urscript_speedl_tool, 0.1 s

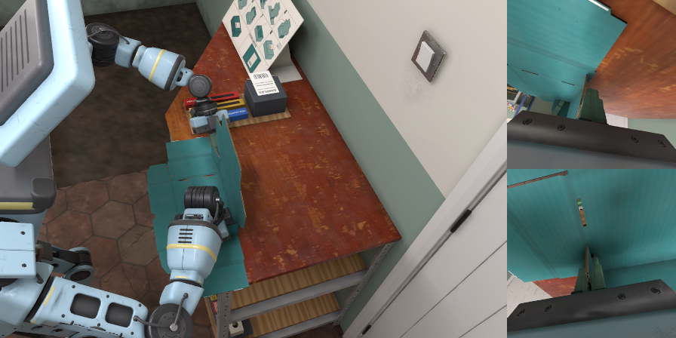R 3 1103 605, 28 96 8, -29 1 96, 2. L -29 1082 889, 30 73 -62, 90 1 44, 0. Base. Camera 1120, 6 79 61, 100 -8 0

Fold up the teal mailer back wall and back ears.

speedl(in_tool([0.000, 0.000, 0.000, 0.00, 0.00, 0.00]), a=5) # right
rq_move(255) # right
speedl(in_tool([-0.001, -0.099, -0.004, -0.65, 0.04, -0.60]), a=5) # left
rq_move(255) # left
set_base([0.000, 0.000, 0.00])
